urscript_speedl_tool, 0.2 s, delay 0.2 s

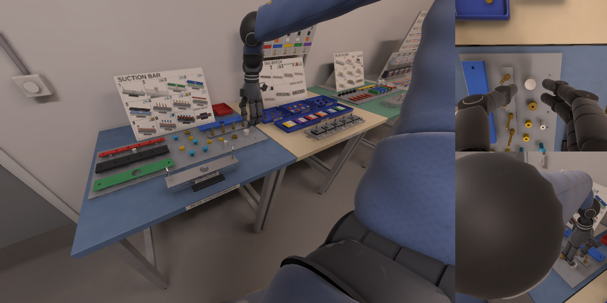R 100 349 672, 2 100 -1, 40 -1 -91, 45, tips 0 -37 176, 15 30 178, -15 30 178. Base. Camera 426, 0 63 78, 100 0 0

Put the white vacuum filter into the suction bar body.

speedl(in_tool([-0.002, -0.002, 0.026, 0.01, -0.01, -0.02]), a=5)
rq_move(181)
set_thumb([0.000, 0.000, 0.000])
set_index([0.000, 0.018, 0.001])
set_middle([0.000, 0.018, 0.001])
set_base([0.000, 0.000, 0.00])
